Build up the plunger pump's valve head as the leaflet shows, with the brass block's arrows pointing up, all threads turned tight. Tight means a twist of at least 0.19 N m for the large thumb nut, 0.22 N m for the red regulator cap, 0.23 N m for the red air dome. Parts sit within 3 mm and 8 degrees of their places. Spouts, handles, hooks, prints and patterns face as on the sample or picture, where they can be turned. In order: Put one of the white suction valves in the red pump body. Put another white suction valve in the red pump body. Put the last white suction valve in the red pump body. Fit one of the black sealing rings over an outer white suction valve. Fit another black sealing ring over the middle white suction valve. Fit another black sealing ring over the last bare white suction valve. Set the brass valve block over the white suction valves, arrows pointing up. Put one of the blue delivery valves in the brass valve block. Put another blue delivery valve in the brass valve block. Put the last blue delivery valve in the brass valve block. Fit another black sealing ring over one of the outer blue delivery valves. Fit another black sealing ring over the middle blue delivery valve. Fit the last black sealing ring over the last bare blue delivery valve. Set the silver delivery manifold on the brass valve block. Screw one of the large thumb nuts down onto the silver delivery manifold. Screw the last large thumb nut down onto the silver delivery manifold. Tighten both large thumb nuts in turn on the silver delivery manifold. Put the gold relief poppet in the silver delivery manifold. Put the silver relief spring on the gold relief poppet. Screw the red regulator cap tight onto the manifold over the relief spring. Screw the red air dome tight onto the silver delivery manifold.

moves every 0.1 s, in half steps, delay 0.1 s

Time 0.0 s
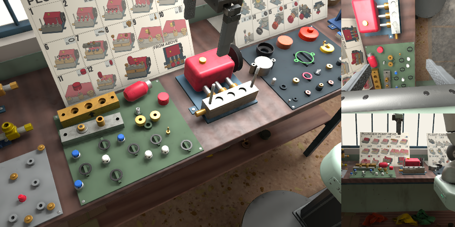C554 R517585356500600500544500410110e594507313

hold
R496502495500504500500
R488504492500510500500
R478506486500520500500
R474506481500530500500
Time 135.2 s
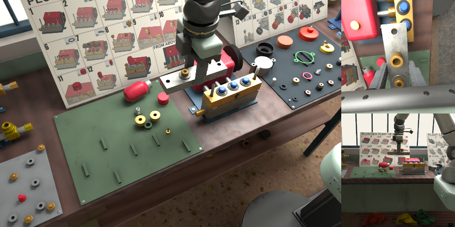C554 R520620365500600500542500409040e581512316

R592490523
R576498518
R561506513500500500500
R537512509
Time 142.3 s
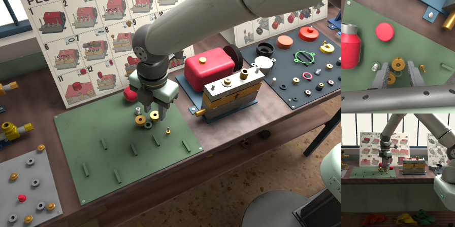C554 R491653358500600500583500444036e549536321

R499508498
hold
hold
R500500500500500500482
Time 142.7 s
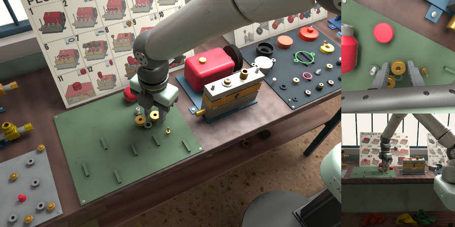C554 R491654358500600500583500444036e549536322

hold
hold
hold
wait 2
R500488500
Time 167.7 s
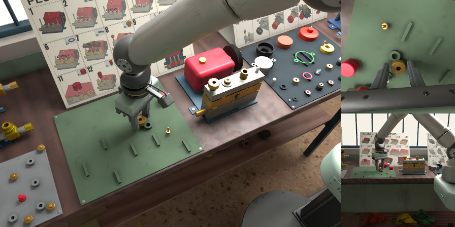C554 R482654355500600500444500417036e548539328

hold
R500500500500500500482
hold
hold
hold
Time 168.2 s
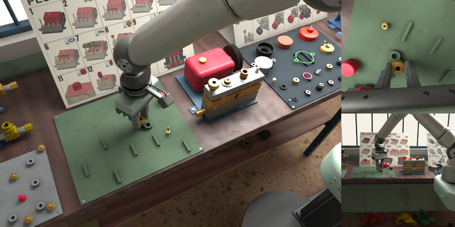C554 R482654355500600500444500417025e548539328

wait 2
R500486500500500500490
R503466501500496500500
R508442503500478500500
R518422505500458500500
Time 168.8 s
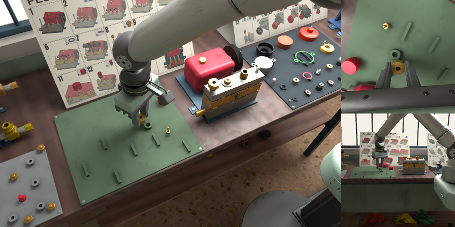C554 R482649355500600500447500415025e551535328

R535416510500440500500
R551420516501426497500
R562434520501422497500
R569448521500420500500
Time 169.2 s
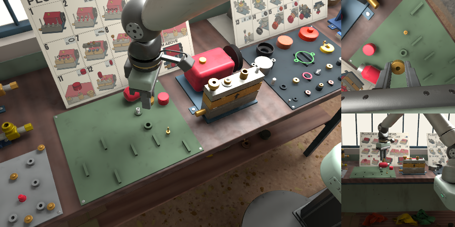C554 R491631357500600501494501400025e565523331

R573460524500418500500
R573466524499418498500
R572474522499420498500
R572478522500420500500
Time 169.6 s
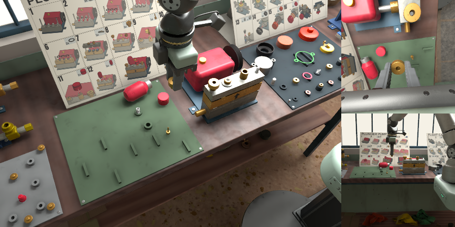C554 R505624362499600500547500412025e577517333

R573480524500418500500
R573482524499418498500
R574484523501420497500
R577484524502420499500
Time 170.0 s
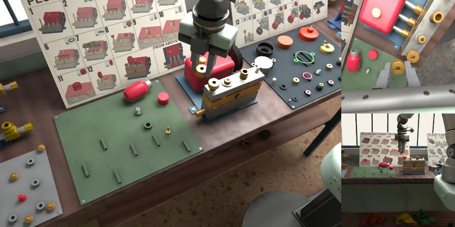C554 R524619368500600500593500463025e593510333

R579484523500418500500
R582488526500418500500
R588494528500420500500
R588498528499426498500
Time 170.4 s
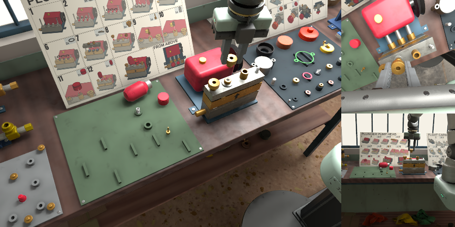C554 R542616373499600500597501525025e604506328

R567508522499444498500
R544516515500462500500
R534520511500472500500e516502510
R525522506500480500500e516504521
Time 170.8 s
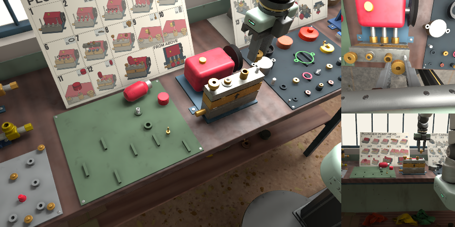C554 R555618377500600500580500560025e609505328

R513522505500488500500e512504525
R503516501e505502520
R500504500500498500500e502502508
hold
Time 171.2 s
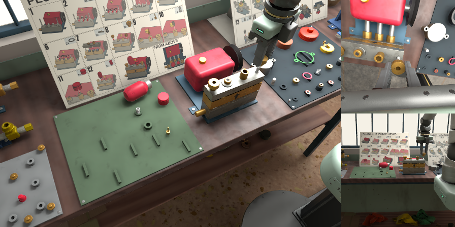C554 R558622378500600500575500566025e611506332

R500500500
hold
R500502500
R500504500
R498508501
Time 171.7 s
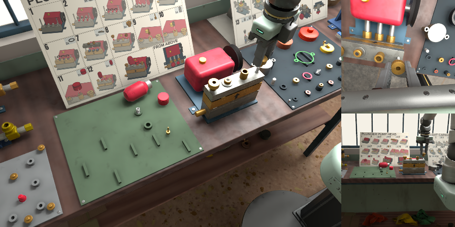C554 R558622378500600500575500566025e610506332

R500510500
R500510500
R500508500
R500508500
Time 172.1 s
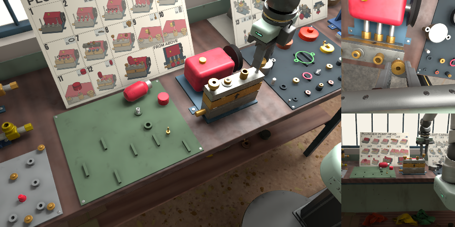C554 R558624378500600500575500566025e610507334

R500510500
R500510500
R500510500
R500508500
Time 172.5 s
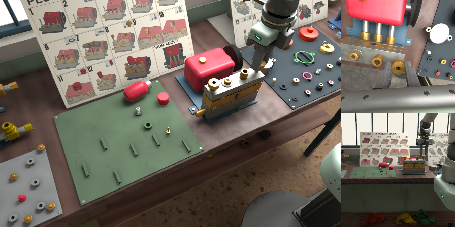C554 R558627378500600500575500566025e609507336

R500508500
R500506500
hold
R500500500
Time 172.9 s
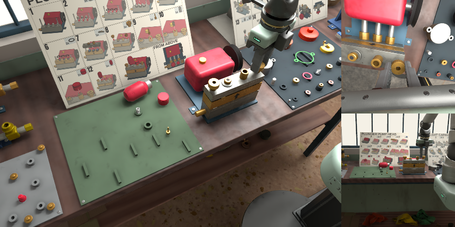C554 R558627378500600500575500566025e609507336

hold
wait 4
R500500500500530500500
R500502500500560500500
R500502500500582500500
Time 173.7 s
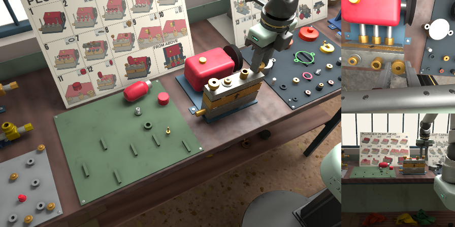C554 R558627378500600500585500553025e609507336

R500502500502596499500
R500502500502602499500
R500502500500604500500
R500502500500604500500
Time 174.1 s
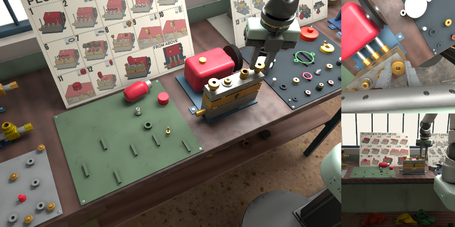C554 R558628378500600500596500473025e607507334

R500502500500604500500
R500502500500602500500
R500502500500602500500
R500502500500604500500
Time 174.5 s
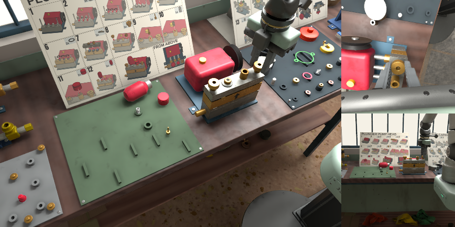C554 R558628378500600500548500412025e605507332

R500502500500604500500
R500502500500604500500
R499502498500604500500e496500502
R499502498500602500500
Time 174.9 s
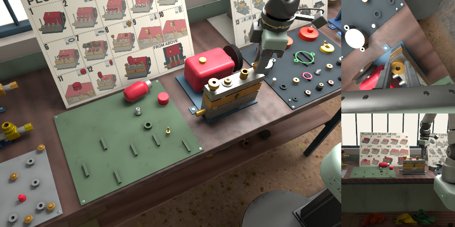C554 R558628378500600500470500405025e604507331

R499502498500602500500
R499502498500604500500
R499502498500604500500
R499502498498602501500
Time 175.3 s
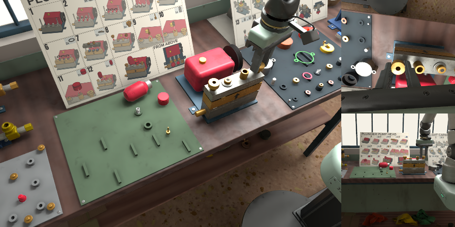C554 R558628378500600500416500446025e603507330

R499502498498602501500
R499502498500604500500
R499502498500604500500
R499502498498602501500
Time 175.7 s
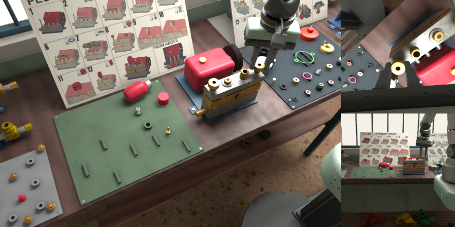C554 R558628378500600500405500532025e601507329

R500502500498604501500
R500502500500604500500e498502501
R500502500500602500500
R500502500501604502500
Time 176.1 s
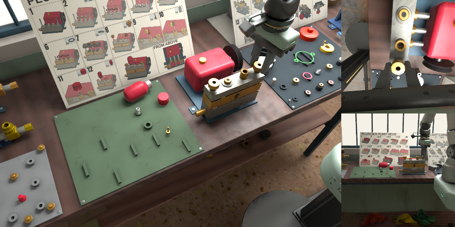C554 R558628378500600500457500590025e600507328

R500502500500604500500
R500502500500602500500
R500502500500600500500
R500502500500584500500
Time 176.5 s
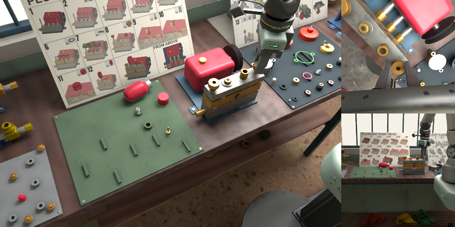C554 R558628378500600500534500594025e598507327

R500502500500562500500
R500502500500534500500
hold
hold
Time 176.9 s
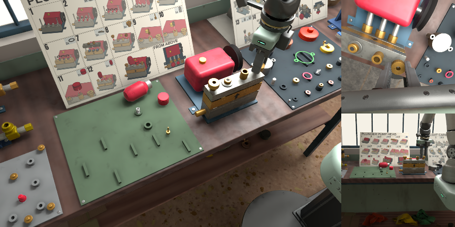C554 R558628378500600500560500580025e598507326

R500502500500470500510
R500502500500438500508
R500502500500416500500
R500500500500404500500
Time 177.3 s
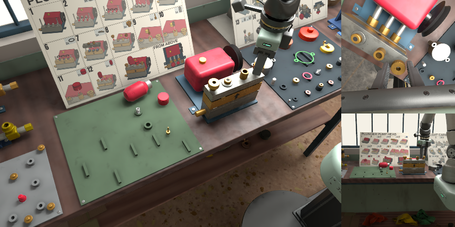C554 R558628378500600500524500597033e598507327

R500500500500398500500
R498500501500396500500
R500500500500396500500e511500510
R500500500500398500500
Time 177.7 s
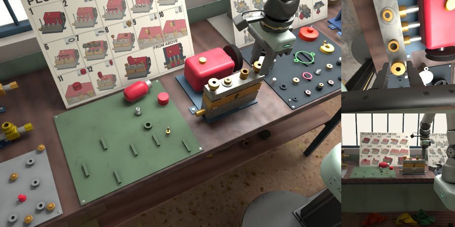C554 R558628378500600500447500585033e600507328

R501500502498398501500
R498500501498396501500
R500500500500396500500
R500500500500398500500
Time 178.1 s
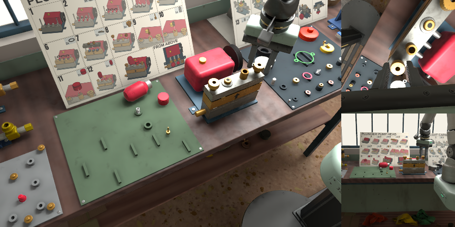C554 R558628378500600500402500522033e601507329

R500500500500398500500
R500500500500396500500
R500500500500396500500
R500500500500398500500
